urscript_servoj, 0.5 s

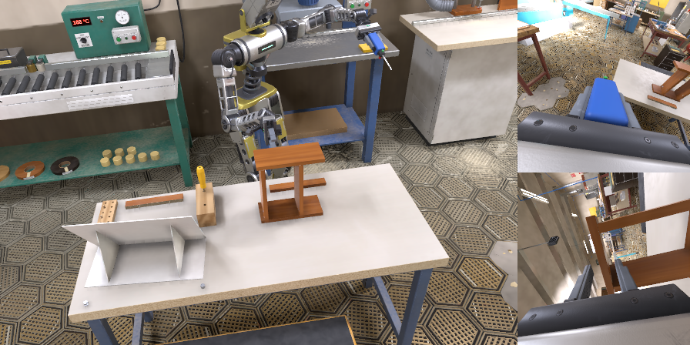R joints 15 13 5 106 141 48 133, 567 -425 272, 80 -60 -2, -1 2 -100, 40. L joints 80 90 -64 115 -83 38 0, 501 338 406, 83 -39 -41, -43 -90 0, 42. Torso joints 460. Base. Camera 1544 -1356 1194, -60 51 -62, 69 72 -7
servoj([0.2674, 0.2341, 0.0825, 1.8546, 2.4673, 0.8303, 2.3161]) # right
rq_move(163) # right
servoj([1.3957, 1.5741, -1.1247, 1.9991, -1.4492, 0.6647, -0.0045]) # left
rq_move(158) # left
set_torso([0.460])
set_base([0.000, 0.000, 0.0000])

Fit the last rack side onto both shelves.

servoj([0.2363, 0.2344, 0.0686, 1.9052, 2.4540, 0.8565, 2.3167]) # right
servoj([1.3967, 1.5753, -1.1233, 2.0008, -1.4493, 0.6643, -0.0031]) # left
rq_move(181) # left
set_base([0.000, 0.000, 0.0001])
